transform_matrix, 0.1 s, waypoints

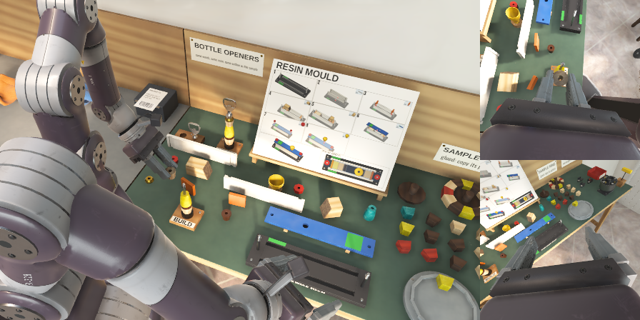R 381 -233 339, 81 18 -55, 24 -97 4, 94. L 253 249 183, 45 -48 -75, -73 -69 0, 28. Base. Camera 144 -449 961, 28 62 -73, 92 -39 2
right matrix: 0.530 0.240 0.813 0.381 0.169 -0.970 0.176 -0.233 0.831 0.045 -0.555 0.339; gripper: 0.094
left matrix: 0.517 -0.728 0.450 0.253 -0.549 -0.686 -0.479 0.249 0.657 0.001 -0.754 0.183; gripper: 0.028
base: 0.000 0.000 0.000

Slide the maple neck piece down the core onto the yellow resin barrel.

right matrix: 0.530 0.241 0.813 0.381 0.169 -0.970 0.177 -0.233 0.831 0.044 -0.554 0.339
left matrix: 0.511 -0.738 0.441 0.250 -0.551 -0.675 -0.491 0.237 0.660 0.007 -0.751 0.185; gripper: 0.000
base: 0.000 0.000 -0.001
